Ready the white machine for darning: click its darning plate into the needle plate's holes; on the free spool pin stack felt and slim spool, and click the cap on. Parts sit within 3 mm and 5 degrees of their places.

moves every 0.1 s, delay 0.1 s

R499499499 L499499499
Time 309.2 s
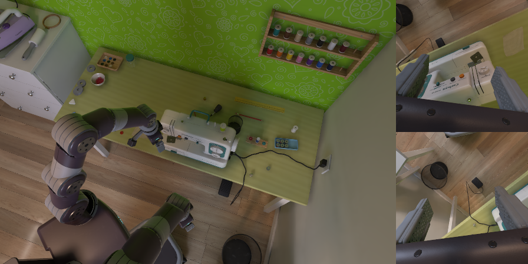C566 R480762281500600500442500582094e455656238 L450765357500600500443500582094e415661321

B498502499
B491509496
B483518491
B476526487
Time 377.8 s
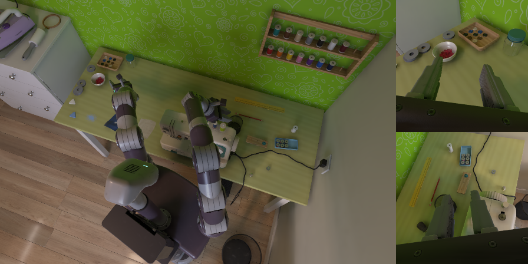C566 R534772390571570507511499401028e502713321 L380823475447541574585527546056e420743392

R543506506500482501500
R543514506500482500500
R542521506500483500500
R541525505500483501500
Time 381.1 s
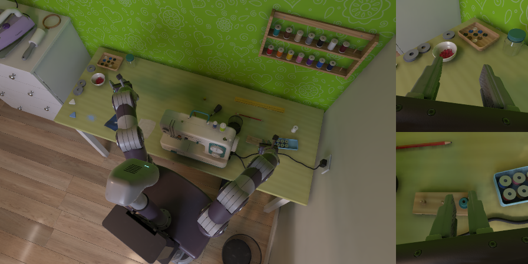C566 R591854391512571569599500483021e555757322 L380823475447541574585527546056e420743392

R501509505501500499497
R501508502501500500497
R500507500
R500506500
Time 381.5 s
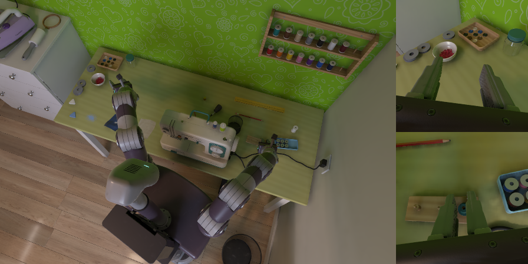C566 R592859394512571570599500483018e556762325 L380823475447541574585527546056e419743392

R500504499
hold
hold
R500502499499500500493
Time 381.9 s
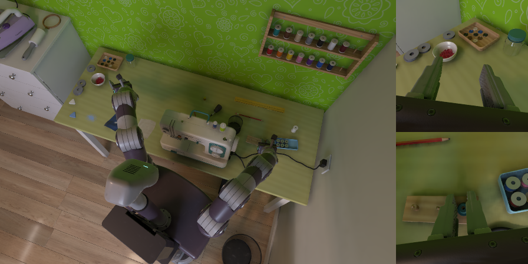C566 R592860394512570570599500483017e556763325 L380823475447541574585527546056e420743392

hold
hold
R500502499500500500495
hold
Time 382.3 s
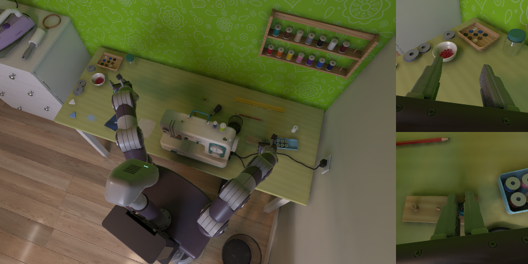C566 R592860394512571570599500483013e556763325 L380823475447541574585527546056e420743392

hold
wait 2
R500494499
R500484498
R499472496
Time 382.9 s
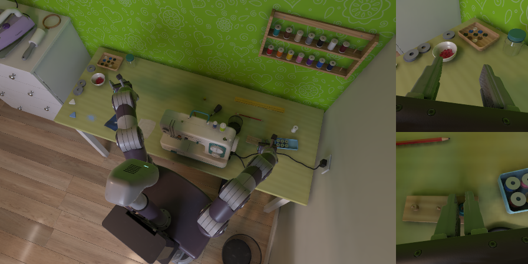C566 R592860394512571570599500483012e556762325 L380823475447541574585527546056e420743392

R498464494500501500500
R496456497500502501500
R495450500500504501500
R493448503500505500500
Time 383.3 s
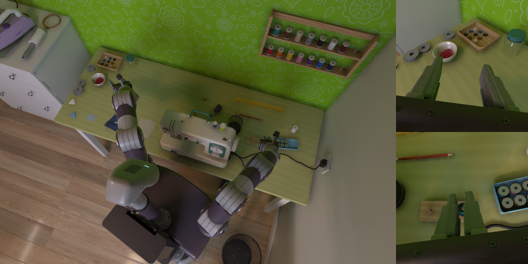C566 R591844393514570570598500481012e553749322 L380823475447541574585527546056e419743392

R492447505500506500500
R493447505499506500500
R493448505499506500500
R493450508500508500500
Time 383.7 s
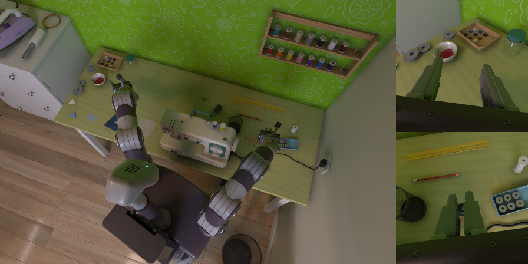C566 R588821395520570568596499472012e544732318 L380823475447541574585527546056e420743392

R493455512500511500500
R493467516500514499500
R494479520500517498500
R491483519501518498500
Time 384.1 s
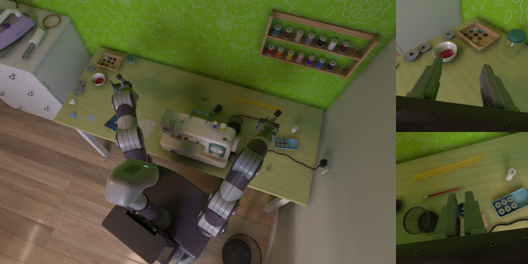C566 R585803400531570564590499457012e536719318 L380823475447541574585527546056e420743392

R486482515501518498500
R476477504501518499500
R466473494500517500500
R461471489500517500500
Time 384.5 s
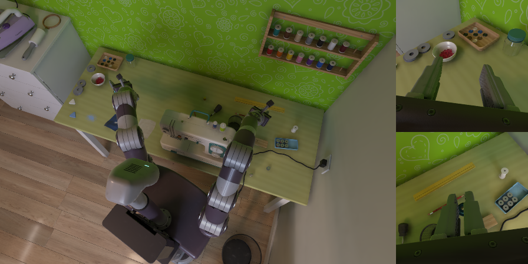C566 R578795407549569553575498434012e527716322 L380823475447541574585527546056e420743392

R460471487500517501500
R459471487500517501500
R459472486499517501500
R458474486499517501500
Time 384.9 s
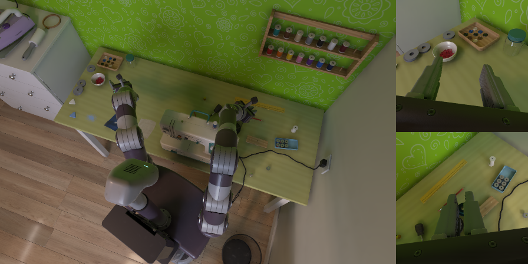C566 R560782402561569540555499417012e515711318 L380823475447541574585527546056e420743392

R456478486500517501500
R455484485500518500500
R455490485499519500500
R454496485499519501500
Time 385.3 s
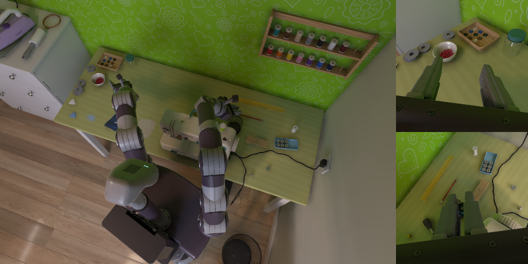C566 R540772396568569523532500405012e506710317 L380823475447541574585527546056e420743392

R454502485500518501500
R456504485500518501500
R459505486500517501500
R468505489500513500500
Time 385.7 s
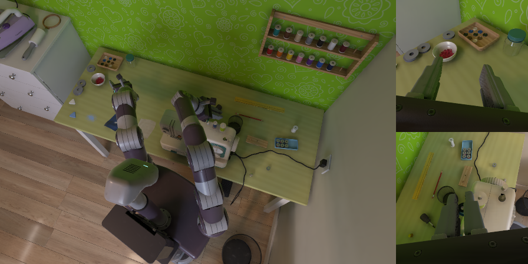C566 R519772390571570503504500400012e496715324 L380823475447541574585527546056e420743392

R479504492500509500500
R490502495
R498500498
hold
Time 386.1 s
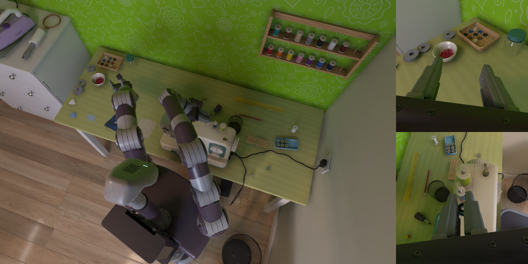C566 R508774387571570493490500400012e491719327 L380823475447541574585527546056e420743392

hold
R509502499
R517504499
R521504499500500500500
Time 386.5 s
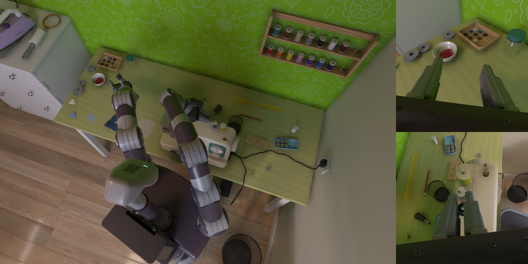C566 R510774387571570493490500400012e492719327 L380823475447541574585527546056e420743392

R521505498
R514506498500500499500
R506505498
R502505498
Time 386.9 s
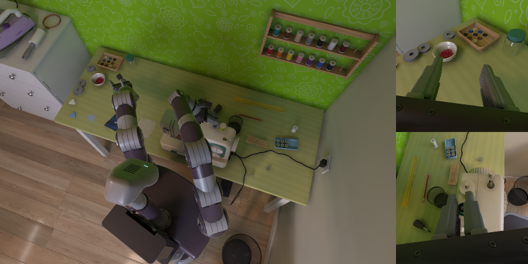C566 R518777387571570493490500401012e495718327 L380823475447541574585527546056e420743392

R501504499
R500502499
hold
hold
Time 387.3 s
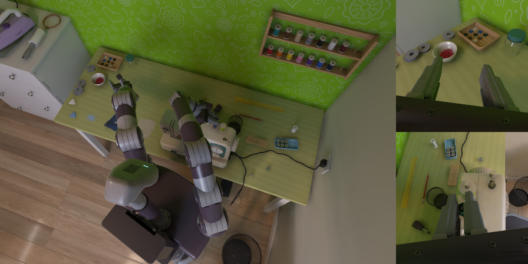C566 R519779387571570493490500401012e495718328 L380823475447541574585527546056e420743392

hold
R500502499
R500504499
R500505499
R500506499
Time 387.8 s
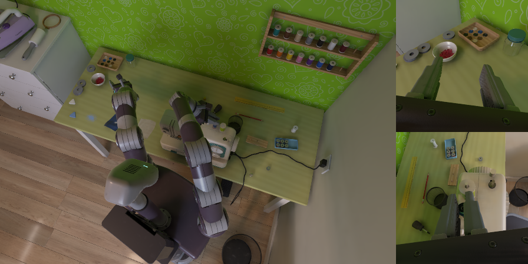C566 R519779387571570493490500401012e495718328 L380823475447541574585527546056e420743392

R500506499
hold
hold
R500504499
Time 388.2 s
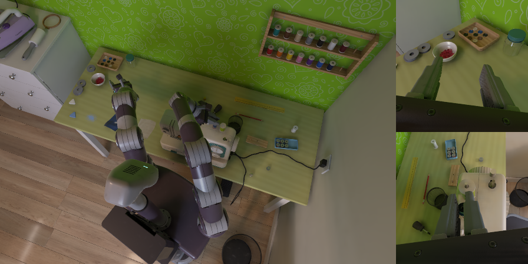C566 R519779387572569493490500401012e495719328 L380823475447541574585527546056e420743392

R500501499
R500499499
R500497499
hold
hold
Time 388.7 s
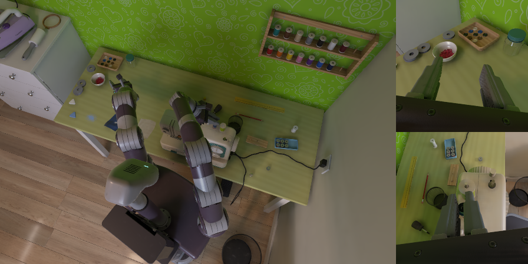C566 R519780387571570492490499401012e495719328 L380823475447541574585527546056e420743392

R500497499501500500512
hold
hold
hold
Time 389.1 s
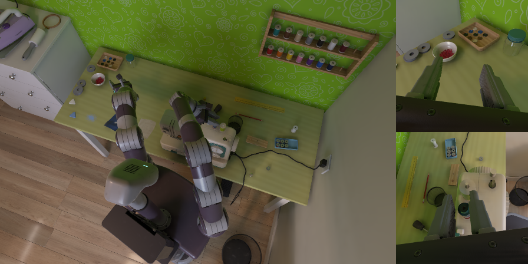C566 R519779387571570493490500401024e495718327 L380823475447541574585527546056e420743392

R500495498
R499488498
R495481499
R487476500
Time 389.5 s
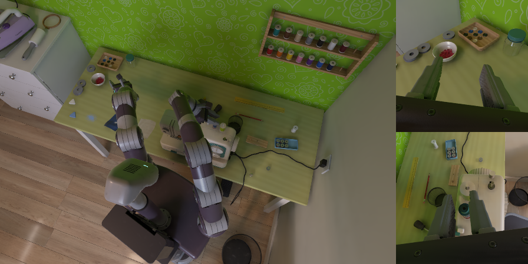C566 R518775387571570493490500401024e495718327 L380823475447541574585527546056e420743392

R481474501
R480474501
R484478500
R489484499
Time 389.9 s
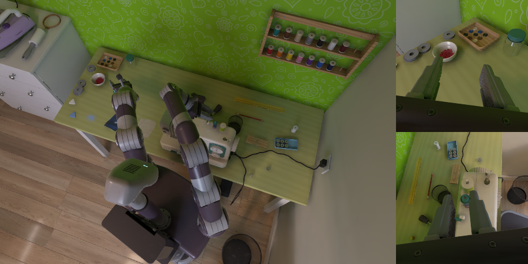C566 R510764388571570493490500401024e492718327 L380823475447541574585527546056e420743392

R494491499
R498496499
hold
hold
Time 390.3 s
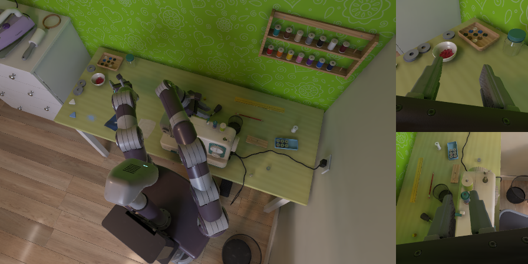C566 R507761388571570493490500401024e491719328 L380823475447541574585527546056e420743392

hold
hold
hold
hold
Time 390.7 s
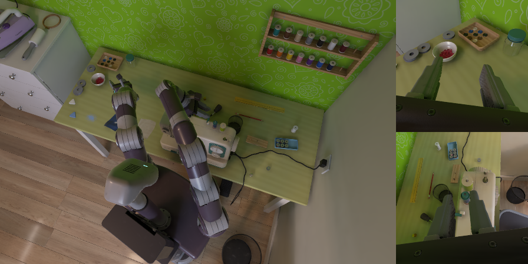C566 R507761388571570493490500401024e491719328 L380823475447541574585527546056e420743392

hold
hold
hold
hold
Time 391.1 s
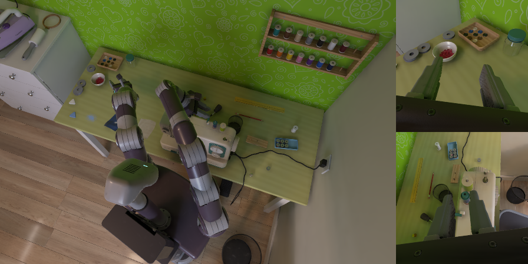C566 R507761388571570493490500401024e491719328 L380823475447541574585527546056e420743392

done
